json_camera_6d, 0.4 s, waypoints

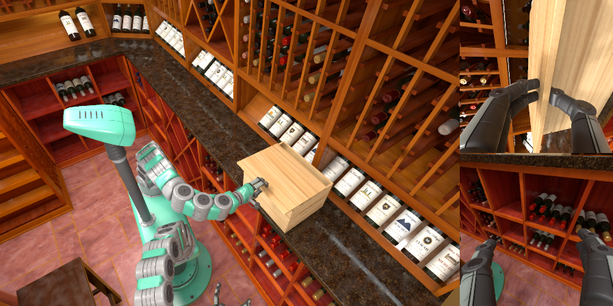R 14 621 1177, 49 -35 80, 87 30 -40, 126, tips 0 -75 146, 12 74 147, -12 74 147. L 147 134 1148, 75 -29 60, -19 77 61, 3, tips 0 18 145, 12 -1 142, -12 -2 143. Camera 2206, 0 -67 -74
{"right": {"position": [0.014, 0.621, 1.177], "rotation": [0.100, -0.886, -0.454, 0.865, 0.302, -0.400], "gripper": 0.126, "thumb": [0.000, -0.075, 0.146], "index": [0.012, 0.074, 0.147], "middle": [-0.012, 0.074, 0.147]}, "left": {"position": [0.147, 0.134, 1.148], "rotation": [0.633, 0.573, -0.521, -0.192, 0.768, 0.611], "gripper": 0.003, "thumb": [0.000, 0.018, 0.145], "index": [0.012, -0.001, 0.142], "middle": [-0.012, -0.002, 0.143]}}

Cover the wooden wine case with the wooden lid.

{"right": {"position": [0.014, 0.621, 1.177], "rotation": [0.100, -0.886, -0.454, 0.865, 0.302, -0.400], "gripper": 0.126, "thumb": [0.000, -0.075, 0.146], "index": [0.012, 0.074, 0.147], "middle": [-0.012, 0.074, 0.147]}, "left": {"position": [0.146, 0.141, 1.156], "rotation": [0.632, 0.572, -0.523, -0.231, 0.783, 0.578], "gripper": 0.000, "thumb": [0.000, -0.007, 0.134], "index": [0.012, 0.023, 0.124], "middle": [-0.012, 0.022, 0.126]}}
